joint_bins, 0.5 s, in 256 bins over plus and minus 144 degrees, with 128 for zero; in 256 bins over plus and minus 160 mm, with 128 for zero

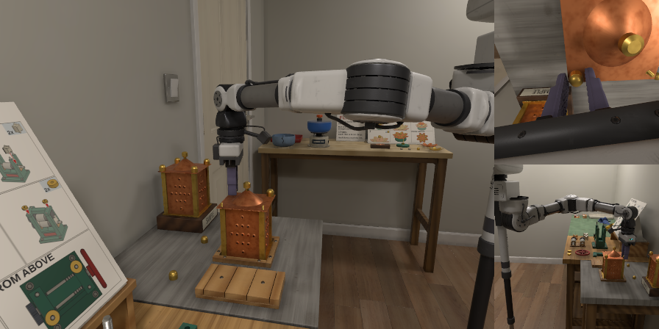R joints -51 99 93 92 -99 -87 -51, 787 42 942, 0 0 -100, -18 98 0, 23. Torso joints 640. Base. Camera 557 794 1188, 24 -94 -23, -97 -24 -2

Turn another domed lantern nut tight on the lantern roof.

128 128 128 128 128 128 128 1 128 128 128 128
